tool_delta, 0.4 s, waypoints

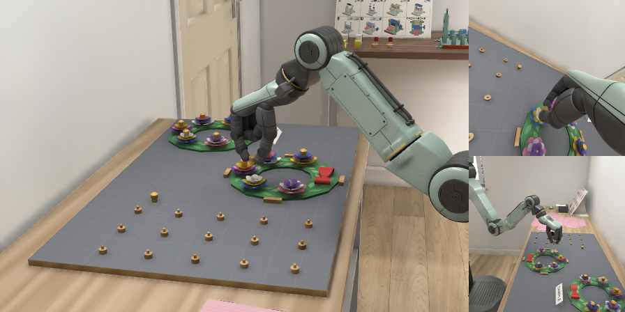R 24 455 1214, -4 100 3, -80 -5 60, 2, tips 20 42 148, 21 74 150, 8 53 87, -13 48 78. Camera 550, -1 35 94, 100 3 0

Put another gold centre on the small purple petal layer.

R469435512501501498499t500501500i500499500m500500500r500500500
